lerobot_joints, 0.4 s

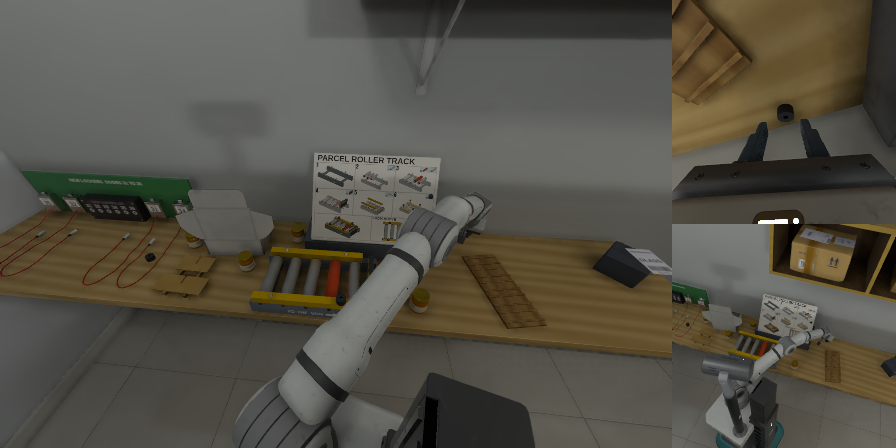R joints 113 65 48 14 39 -26, -245 -786 63, -6 -50 -86, 99 -11 0, 44. Torso joints 515. Base. Head -70 39. Camera -48 68 698, 26 -73 -63, -94 -34 0
{"j1.pos": 113.4, "j2.pos": 64.6, "j3.pos": 47.7, "j4.pos": 13.5, "j5.pos": 39.2, "j6.pos": -25.8, "grip.pos": 40, "t1.pos": 514.7, "forward.pos": 0.0, "left.pos": 0.0, "turn_left.pos": 0.0, "pan.pos": -70.3, "tilt.pos": 38.8}

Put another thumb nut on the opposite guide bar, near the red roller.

{"j1.pos": 113.4, "j2.pos": 66.6, "j3.pos": 44.4, "j4.pos": 14.4, "j5.pos": 40.9, "j6.pos": -27.9, "grip.pos": 40, "t1.pos": 514.7, "forward.pos": 0.0, "left.pos": 0.0, "turn_left.pos": 0.0, "pan.pos": -70.1, "tilt.pos": 38.8}
